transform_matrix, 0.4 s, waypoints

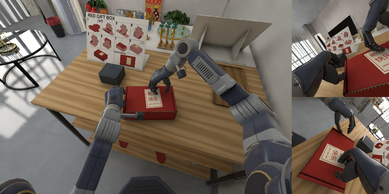R 521 -98 101, -8 -17 -98, 12 98 -17, 34, tips 15 24 124, 21 69 126, 3 77 126, -13 70 122, -28 72 109. L 490 84 103, 56 -10 -83, -83 -11 -55, 25, tips 17 -29 124, 21 -69 125, 4 -69 125, -13 -69 121, -27 -72 109. Base. Head -3 52. Camera 105 -4 595, 62 -3 -79, -5 -100 0
right matrix: -0.990 0.118 -0.076 0.521 0.129 0.978 -0.166 -0.098 0.055 -0.175 -0.983 0.101; gripper: 0.034; thumb: 0.015 0.024 0.124; index: 0.021 0.069 0.126; middle: 0.003 0.077 0.126; ring: -0.013 0.070 0.122; little: -0.028 0.072 0.109
left matrix: 0.038 -0.830 0.556 0.490 -0.989 -0.109 -0.096 0.084 0.140 -0.547 -0.826 0.103; gripper: 0.025; thumb: 0.017 -0.029 0.124; index: 0.021 -0.069 0.125; middle: 0.004 -0.069 0.125; ring: -0.013 -0.069 0.121; little: -0.027 -0.072 0.109
base: 0.000 0.000 0.000
head: -0.048 0.907

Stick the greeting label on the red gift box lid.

right matrix: -0.991 0.099 -0.088 0.471 0.113 0.979 -0.168 -0.105 0.069 -0.177 -0.982 0.091; gripper: 0.031; middle: 0.003 0.071 0.127; ring: -0.013 0.071 0.122; little: -0.028 0.073 0.109
left matrix: 0.042 -0.840 0.541 0.491 -0.990 -0.107 -0.090 0.084 0.133 -0.532 -0.836 0.090; gripper: 0.057; thumb: 0.010 0.003 0.124
